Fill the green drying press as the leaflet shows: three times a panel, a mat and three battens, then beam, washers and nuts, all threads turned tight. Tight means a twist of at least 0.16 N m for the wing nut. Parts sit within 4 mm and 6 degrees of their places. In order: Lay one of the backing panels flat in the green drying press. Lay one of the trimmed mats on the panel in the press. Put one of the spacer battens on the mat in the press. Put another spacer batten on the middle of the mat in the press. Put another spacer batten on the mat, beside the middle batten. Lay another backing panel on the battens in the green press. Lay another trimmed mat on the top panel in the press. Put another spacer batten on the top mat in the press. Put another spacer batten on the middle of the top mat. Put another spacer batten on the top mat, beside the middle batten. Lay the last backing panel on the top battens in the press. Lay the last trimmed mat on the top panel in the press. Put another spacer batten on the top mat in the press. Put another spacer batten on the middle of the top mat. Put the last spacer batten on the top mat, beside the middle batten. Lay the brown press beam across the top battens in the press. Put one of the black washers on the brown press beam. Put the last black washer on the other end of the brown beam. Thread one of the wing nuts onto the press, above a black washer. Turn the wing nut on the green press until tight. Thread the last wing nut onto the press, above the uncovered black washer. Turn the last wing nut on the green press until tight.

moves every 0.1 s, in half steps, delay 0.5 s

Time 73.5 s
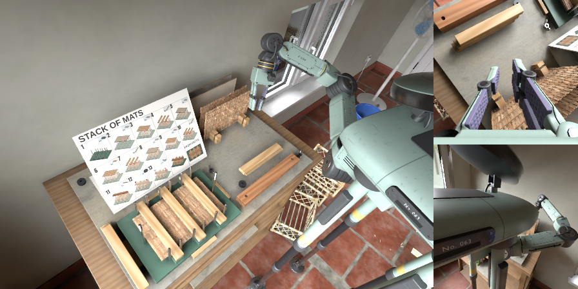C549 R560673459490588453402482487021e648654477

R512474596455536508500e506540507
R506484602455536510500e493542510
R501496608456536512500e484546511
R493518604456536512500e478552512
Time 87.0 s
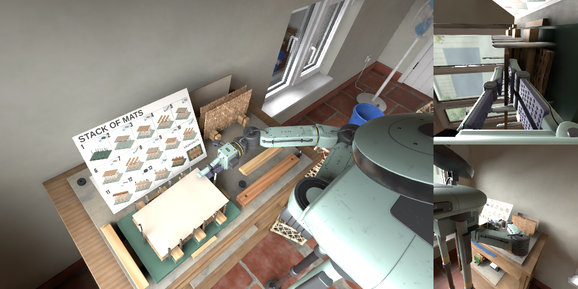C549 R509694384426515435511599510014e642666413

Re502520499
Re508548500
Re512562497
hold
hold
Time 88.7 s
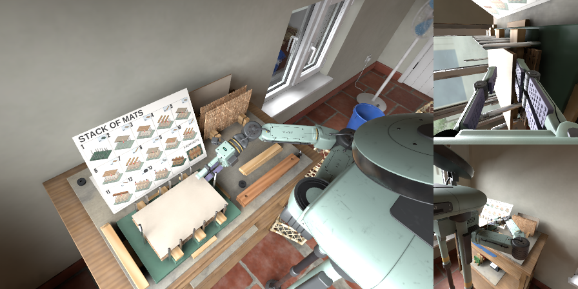C549 R509698384433544441533590530029e641670414

R516498514
R516496514500500500500
R505496505
R492496494
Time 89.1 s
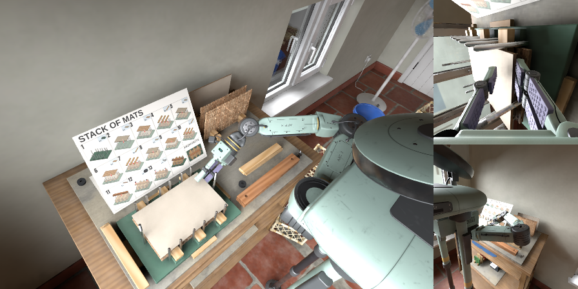C549 R509699384441561448546579541029e636651414

R489498491
R497498497
R513494511
R530486527
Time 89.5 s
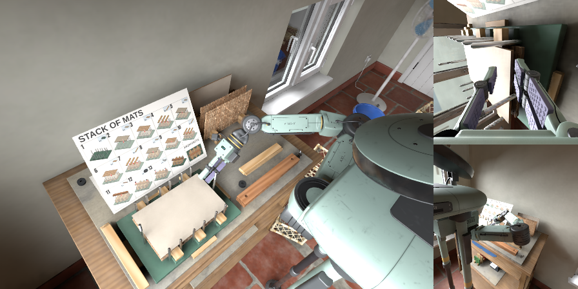C549 R512698387441562448546579541029e638652412

R533480530
R530476525501498502500
R516484514
hold
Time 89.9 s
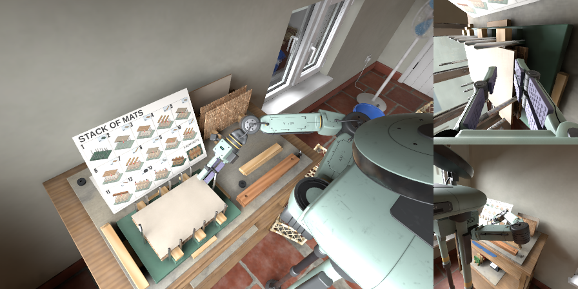C549 R512697387441562448546579541029e638652412

R500500500
hold
hold
B501496496
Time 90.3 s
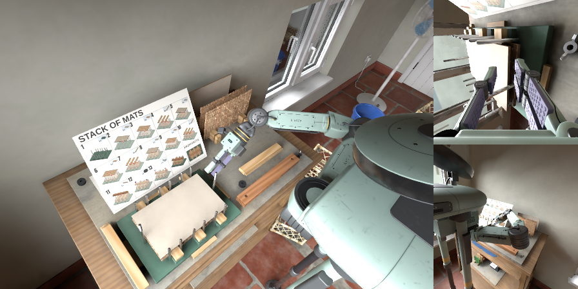C549 R518693392440561448545579542029e644654409

B501489487
B502480476
B503473467
B504467460
B504464456
B504463456
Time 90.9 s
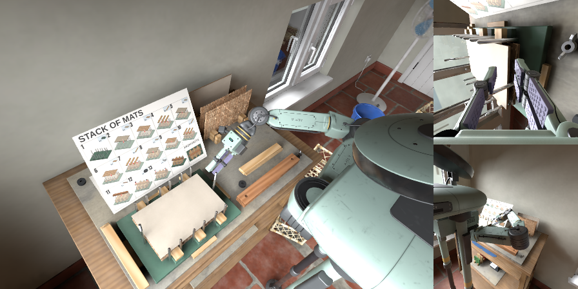C549 R519693393440562449546579541029e646654410

B503465458
B503469462
B503475468
B502482478
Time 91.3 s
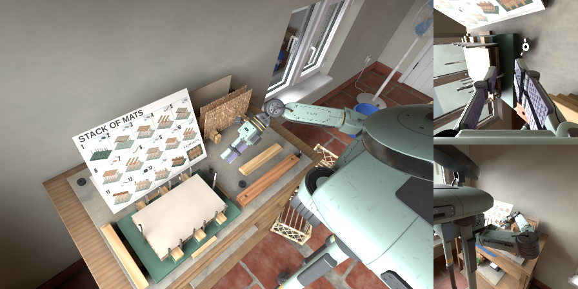C549 R538693413435562455550579536029e668654417

R498500501 B501491489
hold
hold
hold
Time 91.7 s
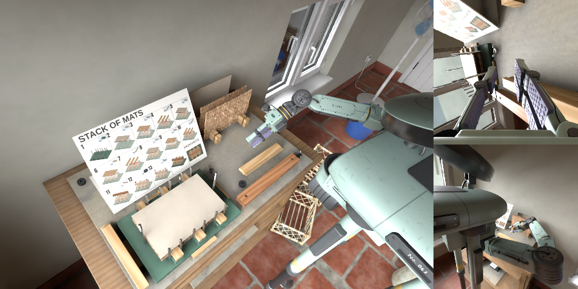C549 R563693434430561463553579530029e691654421

hold
R501500504501498502492
R504500528504490505500
R508502558510480512500
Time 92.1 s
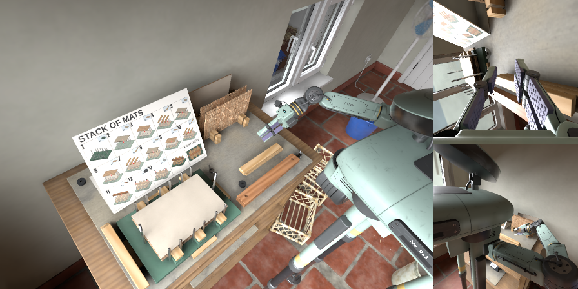C549 R569693438429561465554579528029e695654421

R516504581518466520500
R521508592524456527500
R522508594526454532500
R521504590527452536500
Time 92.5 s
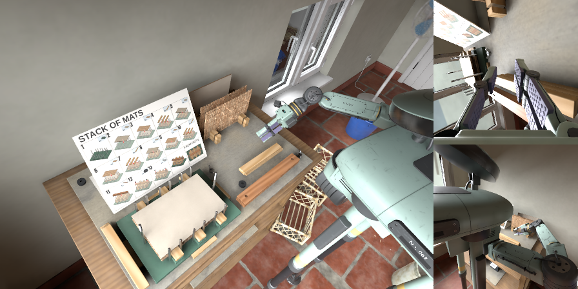C549 R570693440429561464552580531022e694656423

R522498585529452536500
R521494581529452536500
R522490571526450534500
R522488556522450533500
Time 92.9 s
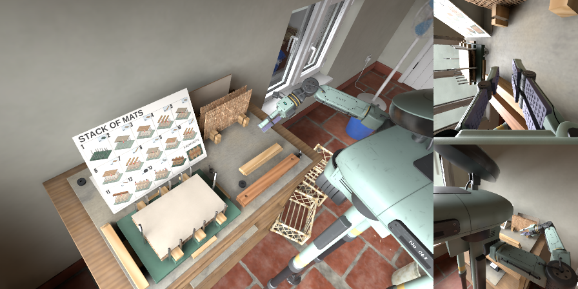C549 R573694457430555454529581552021e688673434

R521484546516450537500
R518482541513452540500
R501482539510466549500e429494534
R482482540508480558500e446484523
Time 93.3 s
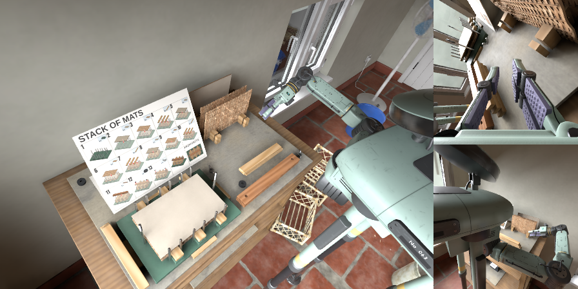C549 R579693477437546437480568570021e673683447

R465482539506498560500e464498514
R454484538507512562500
R449488533507520556500
R449488527505522548500
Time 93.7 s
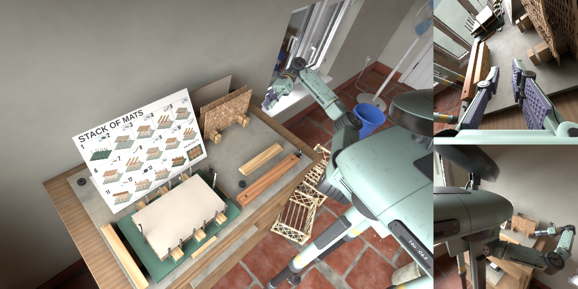C549 R582690487447534422439548563021e656685456

R458490512503516534500
R467494501502512522500
R481498497
hold
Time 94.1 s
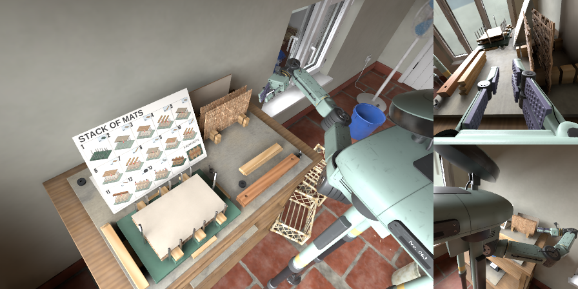C549 R573687494433512427428514568021e650689457

R500500500500502500500
hold
hold
hold
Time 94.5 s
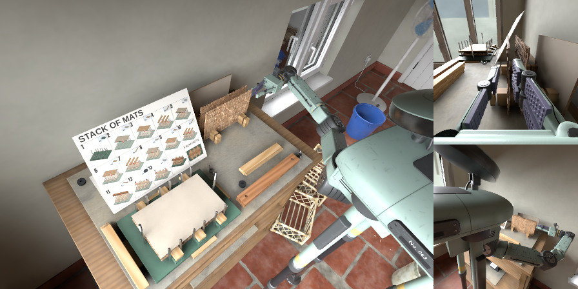C549 R566685496426500433433500574021e650696456

hold
R498500499
hold
R498502499
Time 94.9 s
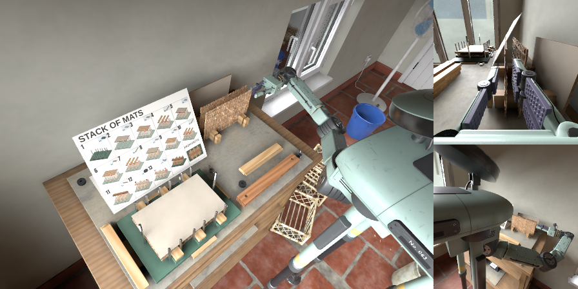C549 R565685496425500434434500575021e650696456

hold
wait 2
R486500487
R473500476
R470500475
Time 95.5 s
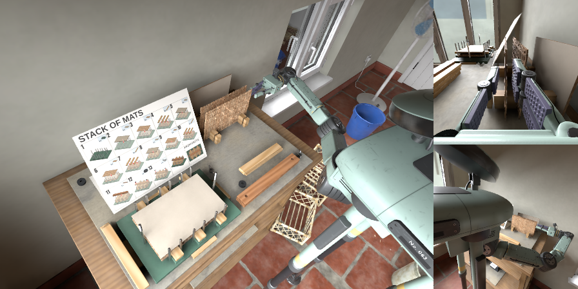C549 R565685495425500434434500575021e650697456

R478500479
R486500487
hold
hold
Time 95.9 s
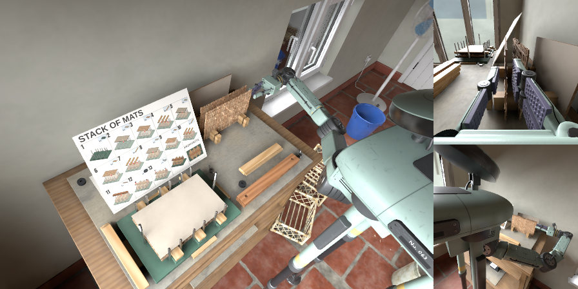C549 R562685493425500434434500575021e651698455

R500500500501500502479
hold
R500500500500500500500
hold
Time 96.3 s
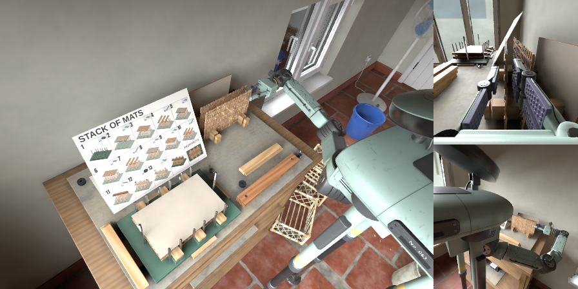C549 R559685490425500434434500575021e651699455

hold
hold
hold
hold
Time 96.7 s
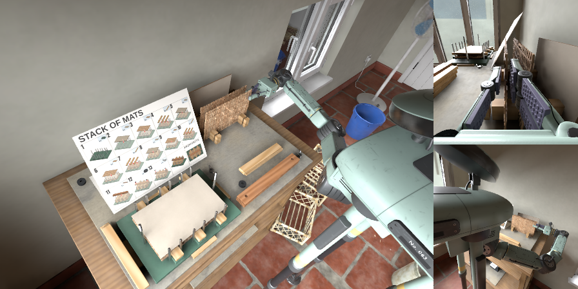C549 R559685490425500434434500575006e651699454

R500496500
R500480500
R500460500e504474505
R500446500
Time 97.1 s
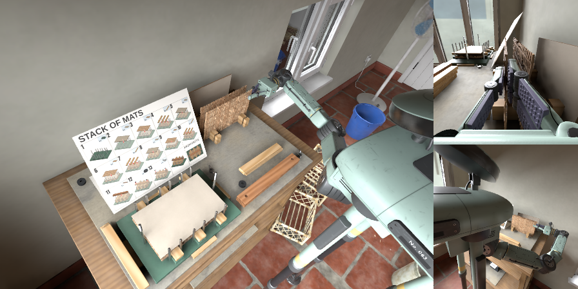C549 R559685490425500434434500575005e651699454

R500442500
R500452500
R500466500
R500482500
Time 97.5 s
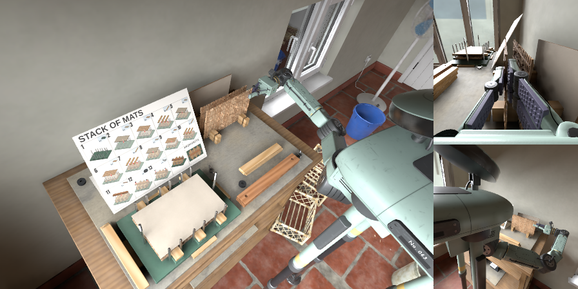C549 R559680490425500434434500575005e652697455

hold
hold
hold
R504498491490498493500
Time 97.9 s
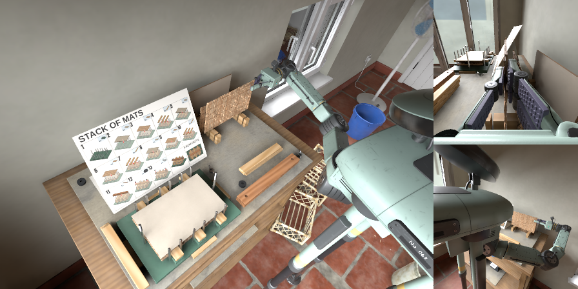C549 R559671490425500434434500575005e652692456

R507492481479498483500
R508488477466500474500
R508484471455504467500e547486483
R505484457448508463500e565482474
R503482443446512463500e575488465
